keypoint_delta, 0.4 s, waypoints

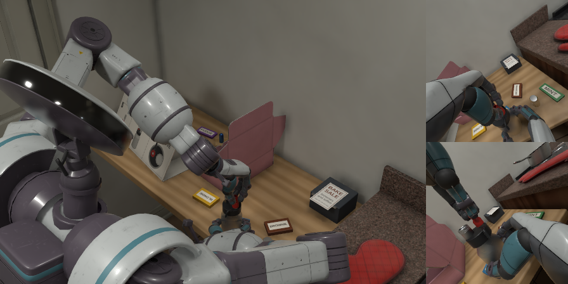R 19 1231 1181, 10 38 92, 99 1 -11, 59, tips 23 17 153, 30 97 155, 7 96 155. L 31 1105 1173, -1 100 2, -71 1 -70, 5, tips 22 -46 153, 34 -70 154, 8 -72 154. Base. Camera 1299, -2 60 80, 100 3 0

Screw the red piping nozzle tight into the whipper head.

R500499500513500498486499501t501534493i500478496m501489498 L496501502502500513506500483t500488496i499505498m500506497 B500500500
